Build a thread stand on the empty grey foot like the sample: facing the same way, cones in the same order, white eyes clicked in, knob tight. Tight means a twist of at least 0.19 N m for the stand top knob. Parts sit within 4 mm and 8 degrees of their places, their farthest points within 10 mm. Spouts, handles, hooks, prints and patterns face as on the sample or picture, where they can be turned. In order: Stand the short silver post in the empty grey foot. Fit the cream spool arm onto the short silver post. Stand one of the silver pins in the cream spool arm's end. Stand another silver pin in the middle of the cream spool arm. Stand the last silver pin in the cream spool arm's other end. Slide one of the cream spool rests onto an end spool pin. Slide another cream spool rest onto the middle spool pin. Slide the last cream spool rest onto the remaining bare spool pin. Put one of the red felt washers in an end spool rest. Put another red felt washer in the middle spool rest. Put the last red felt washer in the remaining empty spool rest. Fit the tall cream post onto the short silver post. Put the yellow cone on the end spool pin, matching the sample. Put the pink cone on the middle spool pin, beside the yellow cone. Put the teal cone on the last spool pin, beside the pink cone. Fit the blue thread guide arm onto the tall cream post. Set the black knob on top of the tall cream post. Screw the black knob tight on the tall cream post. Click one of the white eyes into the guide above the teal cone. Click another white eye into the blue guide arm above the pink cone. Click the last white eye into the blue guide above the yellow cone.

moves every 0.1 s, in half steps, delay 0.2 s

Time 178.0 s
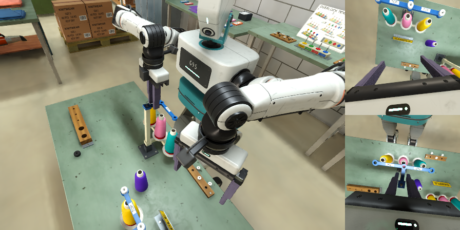C544 R490622387501600501551500414027e457566453 L525617306500600500421500562128e597550328

R455464494503530493500
R438486493504534491500e495498513
R430508492504536491500
R430524490502536490500
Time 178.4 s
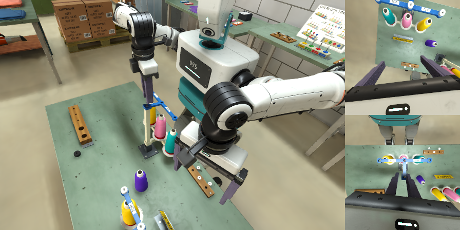C544 R482615386506600502533500406027e457565455 L525617306500600500421500562128e597550328

R433532489501534492500
R433534489501534492500
R435536490501536492500
R435538490499536491500
